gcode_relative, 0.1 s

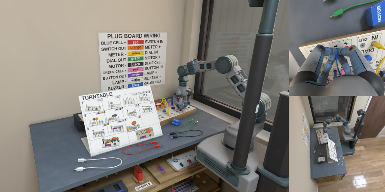R 554 -54 63, 1 0 -100, 75 67 1, 6, tips 0 -12 156, 11 0 157, 0 13 157, -13 0 157. Base. Camera -468 866 610, 81 -49 -33, -51 -86 2

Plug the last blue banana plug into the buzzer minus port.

G91 G1 X0.2 Y0.1 Z0.9 A0.0 B0.0 C0.0 S22.4
M100 (thumb) 0.0 -7.4 1.8
M100 (index) 10.3 0.0 3.0
M100 (middle) 0.0 10.1 2.9
M100 (ring) -9.1 0.0 3.0
